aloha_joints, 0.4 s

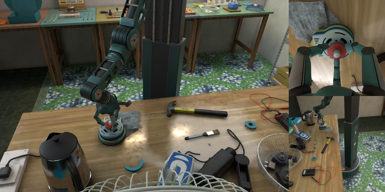R joints 6 31 37 0 -111 1, 434 -41 84, -5 -1 -100, 99 -11 -5, 51, tips 0 -34 152, 29 17 152, -29 17 152. Torso joints 829. Base. Camera 1024 409 766, -73 -34 -59, -42 91 0
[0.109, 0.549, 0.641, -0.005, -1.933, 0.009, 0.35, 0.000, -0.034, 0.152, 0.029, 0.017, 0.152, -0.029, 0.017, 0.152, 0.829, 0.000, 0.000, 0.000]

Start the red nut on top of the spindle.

[0.248, 0.421, 0.874, 0.474, -1.847, 0.779, 0.25, 0.000, -0.026, 0.150, 0.019, 0.011, 0.149, -0.019, 0.009, 0.149, 0.829, 0.000, 0.000, 0.000]
